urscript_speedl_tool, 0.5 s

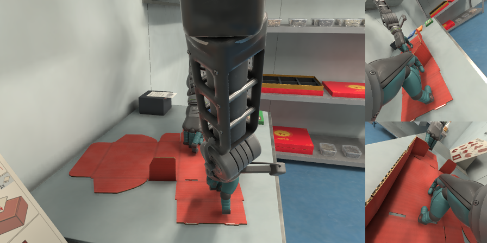R 46 398 800, 0 100 -1, -26 -1 -96, 25, tips 17 19 106, 16 74 107, 6 44 74, -10 40 66. L 90 384 527, -1 99 10, -3 10 -99, 27, tips 16 -18 107, 17 -76 107, 6 -44 74, -10 -40 66. Base. Camera 1254, 0 35 94, 100 0 0

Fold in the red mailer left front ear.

speedl(in_tool([0.000, 0.000, 0.000, 0.00, 0.00, 0.00]), a=5) # right
rq_move(168) # right
set_thumb([0.000, 0.000, 0.000]) # right
set_index([0.000, 0.000, 0.000]) # right
set_middle([0.000, 0.000, 0.000]) # right
set_ring([0.000, 0.000, 0.000]) # right
speedl(in_tool([-0.022, -0.111, 0.012, 0.00, 0.00, 0.00]), a=5) # left
rq_move(182) # left
set_thumb([0.000, 0.000, 0.000]) # left
set_index([-0.002, 0.000, 0.002]) # left
set_middle([0.000, 0.000, 0.002]) # left
set_ring([0.000, 0.000, 0.000]) # left
set_base([0.000, 0.000, 0.000])
